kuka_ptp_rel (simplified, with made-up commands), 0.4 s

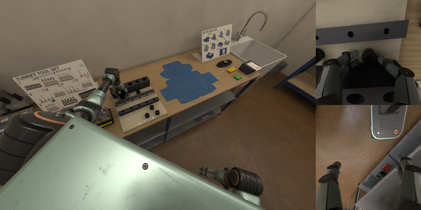R joints -36 10 135 8 -98 -83, 226 -258 47, 1 0 -100, 1 100 0, 126, tips 0 -75 146, 12 74 147, -12 74 147. L joints 23 36 61 32 -88 -64, 496 530 39, 0 0 -100, -68 74 0, 44, tips 0 31 146, 12 -30 147, -12 -30 147. Torso joints 869. Base. Head 24 57. Camera 116 30 737, 50 23 -84, 41 -91 0

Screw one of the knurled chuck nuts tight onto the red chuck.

L: GRIP(31.3)
L: SET_thumb({thumb_x 0.0, thumb_y -4.8, thumb_z -0.2})
L: SET_index({index_x 0.0, index_y 7.8, index_z -0.2})
L: SET_middle({middle_x 0.0, middle_y 8.1, middle_z 0.2})
